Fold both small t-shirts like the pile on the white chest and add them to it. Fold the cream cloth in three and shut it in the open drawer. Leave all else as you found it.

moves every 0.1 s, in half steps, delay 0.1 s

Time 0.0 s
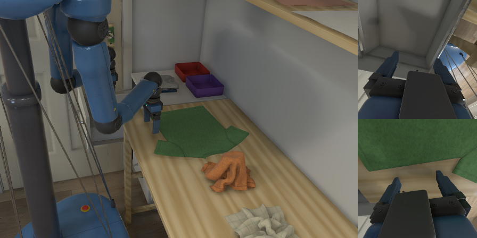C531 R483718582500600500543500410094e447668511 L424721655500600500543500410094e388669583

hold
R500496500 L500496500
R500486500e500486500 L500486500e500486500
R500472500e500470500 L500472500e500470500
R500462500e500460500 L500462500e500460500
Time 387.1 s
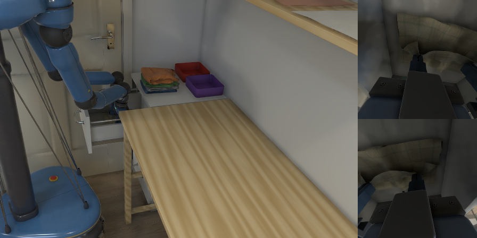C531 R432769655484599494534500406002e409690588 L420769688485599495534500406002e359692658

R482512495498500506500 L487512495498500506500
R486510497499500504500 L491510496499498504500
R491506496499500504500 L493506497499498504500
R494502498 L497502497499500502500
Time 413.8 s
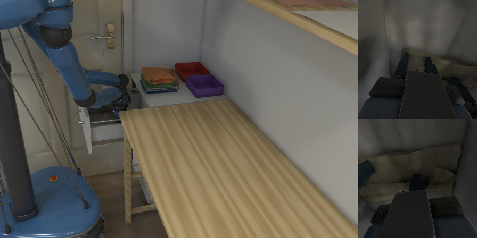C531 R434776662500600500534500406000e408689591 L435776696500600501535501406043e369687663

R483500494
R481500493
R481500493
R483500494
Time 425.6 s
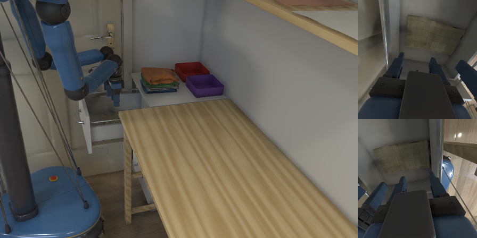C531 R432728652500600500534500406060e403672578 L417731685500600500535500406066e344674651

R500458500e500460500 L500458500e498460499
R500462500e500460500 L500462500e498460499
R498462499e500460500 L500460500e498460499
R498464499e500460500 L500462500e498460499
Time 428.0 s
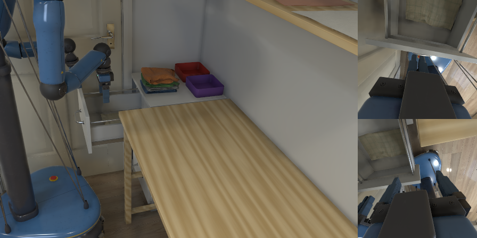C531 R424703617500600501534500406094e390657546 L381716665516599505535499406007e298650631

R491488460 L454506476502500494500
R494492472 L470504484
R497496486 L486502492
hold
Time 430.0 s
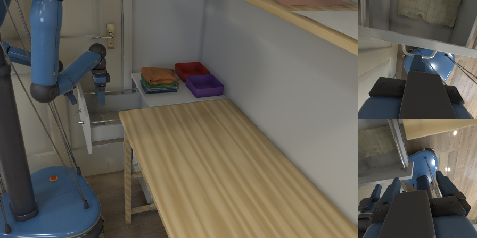C531 R421700608500600500534500406094e385655538 L378737657531595511534500406000e289647637

L508502501
hold
hold
hold
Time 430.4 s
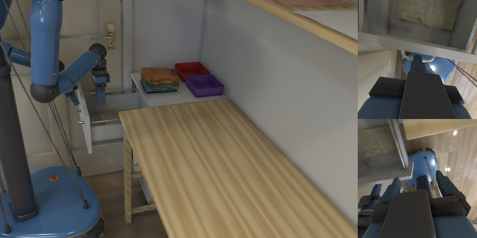C531 R421700608500600500534500406094e385655538 L380738658532594512535500406000e290647638

hold
L506500502501500498500
L513500505
L515500506501500498500
L517500506501500496500
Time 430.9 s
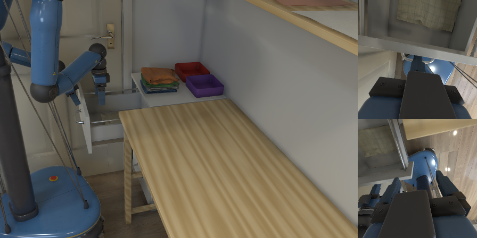C531 R421700608500600500534500406094e385655538 L382738658533594512535500406000e291648637

L522498509
L532498512502500494500
L541498516503500493500
L543498516503500493500
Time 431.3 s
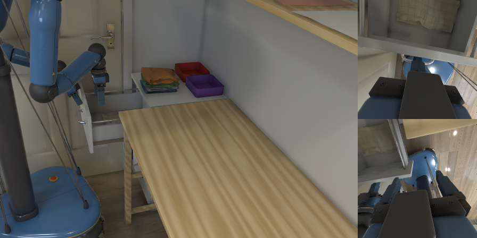C531 R421700608500600500534500406094e385655538 L384738659535593513534500406000e293649637

L547498518504500491500
L549498518504500491500
L552498520504500489500
L554500521504500489500
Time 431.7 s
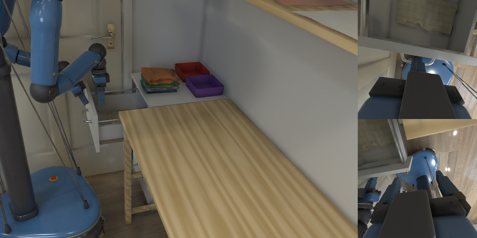C531 R421700608500600500534500406094e385655538 L392738662539591514534500406000e298651638

L556498521504500489500
L558498522504498489500
L560498523504498489500
L560498523504500491500
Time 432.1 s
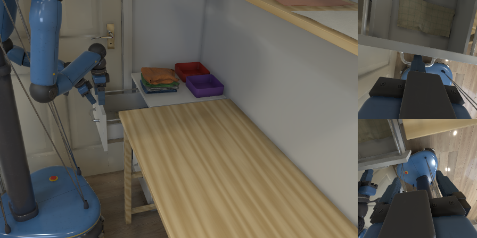C531 R421700608500600500534500406094e385655538 L402739666545588516534500406000e305653639

L558498522504500489500
L558498522504500489500
L558498522504500489500
L560498523504500489500
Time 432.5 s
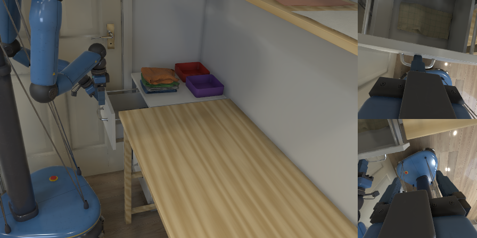C531 R421700608500600500534500406094e385655538 L413739670550584518534500406000e312656640

L557498524504500489500
L557498524504500489500
L557498524504500491500
L558498522504498491500
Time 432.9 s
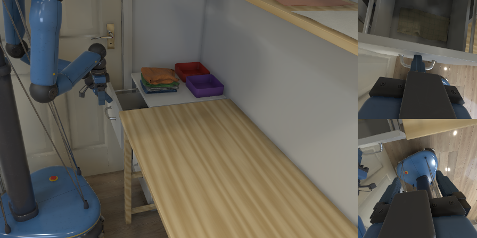C531 R421700608500600500534500406094e385655538 L423739673556580520534500406000e320657642

L558498522504498489500
L557498524504500489500
L557498524504500489500
L557498524504500491500
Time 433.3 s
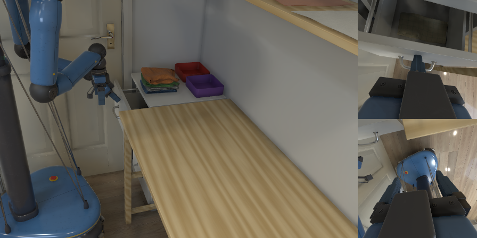C531 R421700608500600500534500406094e385655538 L434739677561576522534500406000e329658644

L555498523504500491500
L554498522503498493500
L550498521502498494500
L548498520
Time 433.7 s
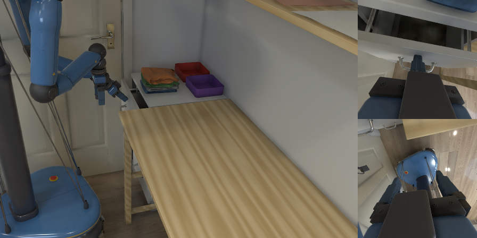C531 R421700608500600500534500406094e385655538 L444739681565573523534500406000e338658647

L544498519
L542498518
L539496517
L535496515
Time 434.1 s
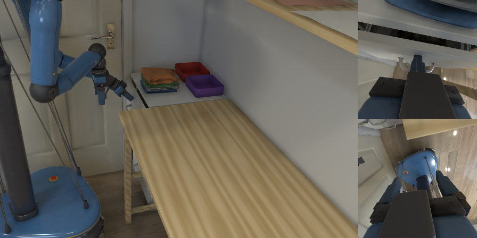C531 R421700608500600500534500406094e385655538 L452739684565572524534500406000e347657650

L531496514
L527496513
L525498512
L522498510
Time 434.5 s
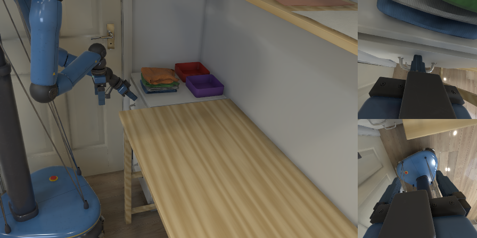C531 R421700608500600500534500406094e385655538 L456739685565572524534500406000e352656651

L516498508
hold
hold
hold
L512498507
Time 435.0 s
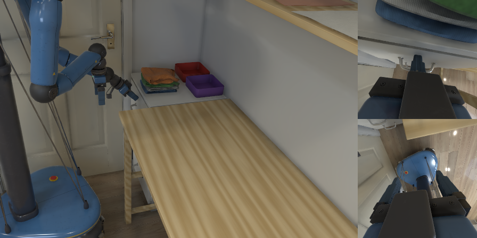C531 R421700608500600500534500406094e385655538 L457739686565572524534500406000e354655652

L516498508
L516498508
L516498508
L516498508
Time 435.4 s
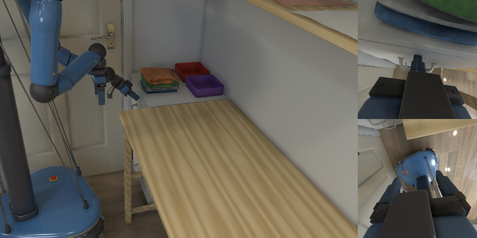C531 R421700608500600500534500406094e385655538 L458739686565572524534500406000e355655652

L514498508
hold
hold
hold
L511498506
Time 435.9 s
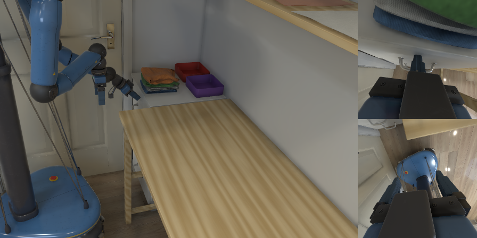C531 R421700608500600500534500406094e385655538 L460739686565572524534500406000e357654653

L514498508
L514498508
L514498508
L514498508
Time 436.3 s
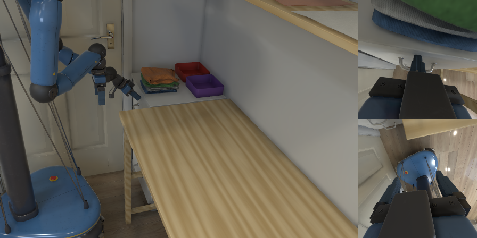C531 R421700608500600500534500406094e385655538 L461739687565572524534500406000e358654653

L514498508
hold
hold
L501496503500500500500
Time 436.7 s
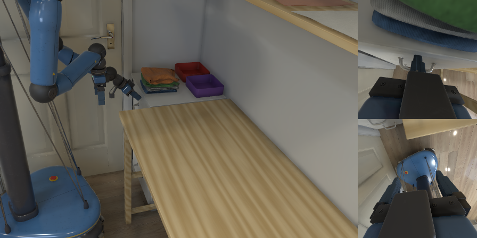C531 R421700608500600500534500406094e385655538 L461739687565572524534500406000e359654654

L484494496
L462492488
L443490481499500502515
L441480480497500507500
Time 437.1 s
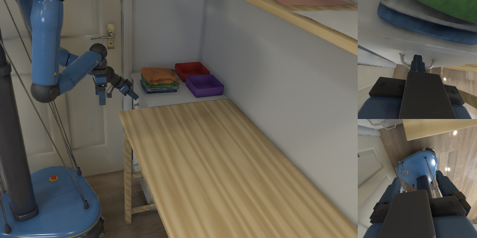C531 R422701608500600500534500406094e385655538 L456738685565573523534500406000e353655652

L445474481496500511533
L448468485495500513500
L452466486494500515540
L452464486494500515538
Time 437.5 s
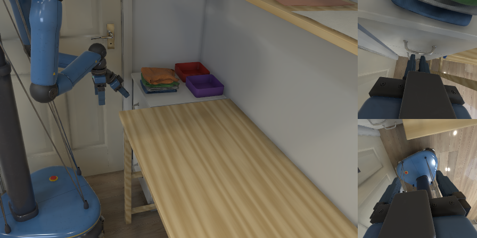C531 R421700608500600500534500406094e385655538 L443732681558579521534500406020e339658647

L452462486494500515535
L452462486494500515500
L452460486495500513515
L451460488495500513500
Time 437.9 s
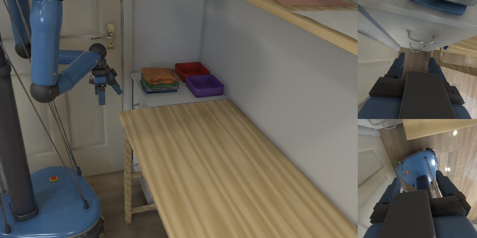C531 R421700608500600500534500406094e385655538 L432723678549586517534500406069e330658645

L453460489494500515509
L455460489494500515500
L453460489494500515509
L453458489494500515500
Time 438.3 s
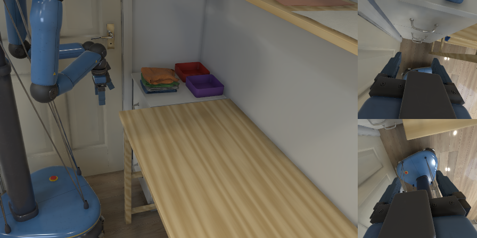C531 R421701608500600500534500406094e385655538 L421714676539591514534500406087e323657642

L455460489495500513504
L465468491496500511500
L477480493497500507500
L488490498499500504500
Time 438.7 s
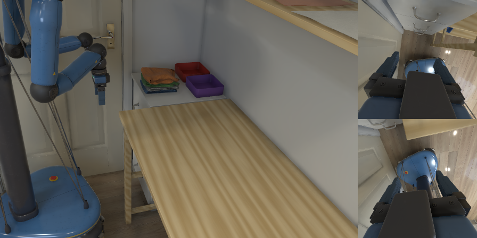C531 R421700608500600500534500406094e385655538 L412706673531595510534499406093e319657641

hold
hold
hold
hold
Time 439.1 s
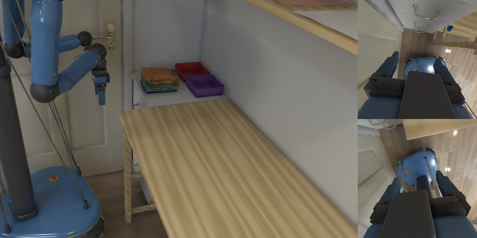C531 R421700608500600500534500406094e385655538 L411705673530595510534499406093e319657641

hold
hold
hold
hold
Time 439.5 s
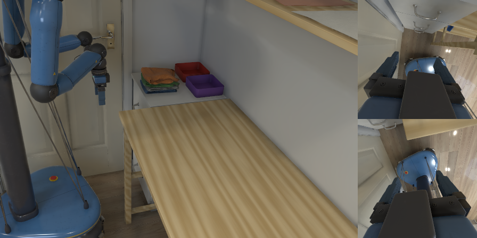C531 R421700608500600500534500406094e385655538 L411705673530595510534499406093e319657641

done
